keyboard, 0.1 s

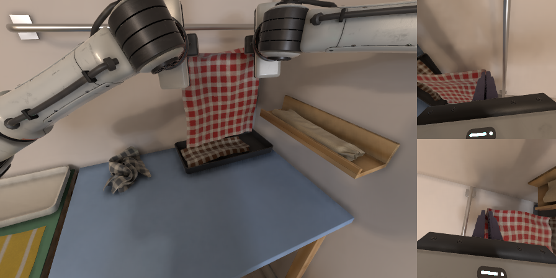R 133 61 557, 10 19 98, 8 98 -20, 9. L -60 61 480, 2 19 98, -8 -98 19, 2. Base. Head 0 32. Camera 427, 0 53 85, 100 0 0

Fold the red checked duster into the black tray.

R> f1 w2 x4 L> f1 w1 x2
